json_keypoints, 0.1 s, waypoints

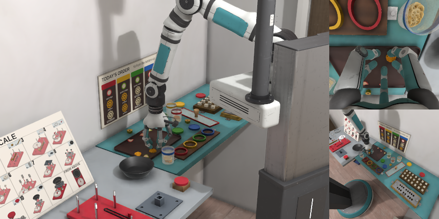R 488 241 37, 0 0 -100, 50 87 0, 40, tips 0 -28 147, 25 -8 147, 17 24 147, -16 22 147, -26 -8 146. Base. Camera -1065 1154 971, 78 -48 -40, -53 -85 -1
{"arm": {"points": [488.7, 240.5, 156.9, 473.4, 214.7, 36.9, 503.5, 266.7, 36.9], "thumb": [0.0, -27.5, 146.5], "index": [25.3, -8.1, 146.7], "middle": [17.3, 23.5, 147.2], "ring": [-16.2, 22.1, 147.0], "little": [-25.7, -8.3, 146.4]}, "base": [0.0, 0.0, 0.000]}

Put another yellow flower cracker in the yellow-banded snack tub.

{"arm": {"points": [483.8, 257.9, 163.6, 468.4, 232.0, 43.6, 498.6, 284.0, 43.5], "thumb": [0.0, -27.8, 146.7], "index": [25.7, -8.3, 147.3], "middle": [16.5, 22.5, 147.0], "ring": [-15.9, 22.8, 146.6], "little": [-25.6, -8.4, 147.0]}}
